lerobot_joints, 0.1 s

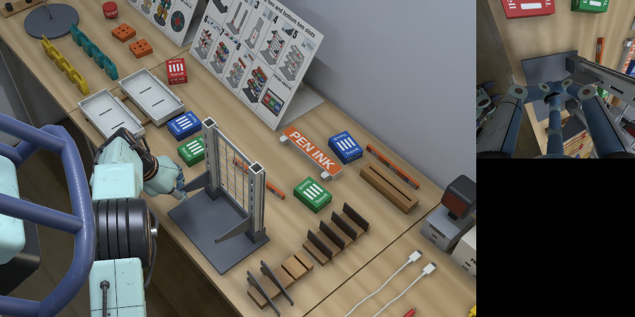R joints -59 47 77 -40 48 118, 414 511 957, 44 -4 -90, 74 -55 39, 0, tips 0 -8 144, 5 0 144, -9 3 145. Torso joints 298. Base. Camera 36 -184 2062, 39 48 -79, 77 -64 -1
{"j1.pos": -58.8, "j2.pos": 46.6, "j3.pos": 76.7, "j4.pos": -40.2, "j5.pos": 48.0, "j6.pos": 118.3, "grip.pos": 0, "thumb_x.pos": 0.0, "thumb_y.pos": -8.0, "thumb_z.pos": 144.0, "index_x.pos": 5.0, "index_y.pos": -0.3, "index_z.pos": 143.9, "middle_x.pos": -8.8, "middle_y.pos": 3.4, "middle_z.pos": 145.0, "t1.pos": 297.7, "forward.pos": 0.0, "left.pos": 0.0, "turn_left.pos": 0.0}

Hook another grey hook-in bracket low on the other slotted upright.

{"j1.pos": -58.0, "j2.pos": 46.7, "j3.pos": 74.5, "j4.pos": -35.4, "j5.pos": 49.8, "j6.pos": 113.3, "grip.pos": 28, "thumb_x.pos": 0.0, "thumb_y.pos": 18.9, "thumb_z.pos": 124.0, "index_x.pos": -29.0, "index_y.pos": -17.2, "index_z.pos": 109.0, "middle_x.pos": 27.1, "middle_y.pos": -15.5, "middle_z.pos": 110.1, "t1.pos": 297.7, "forward.pos": -0.1, "left.pos": 0.2, "turn_left.pos": 0.0}
